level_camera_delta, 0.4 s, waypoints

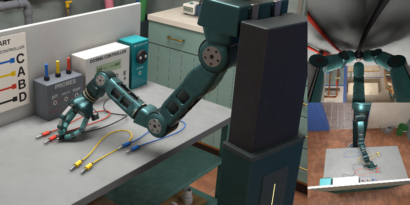R -287 825 1638, -49 68 -54, 41 -37 -83, 12, tips 0 -16 151, 13 8 152, -11 6 150. Base. Camera 849, 2 39 92, 100 -4 0

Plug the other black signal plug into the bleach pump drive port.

R520436544508514501488t500503499i496498499m500500500 B500500500
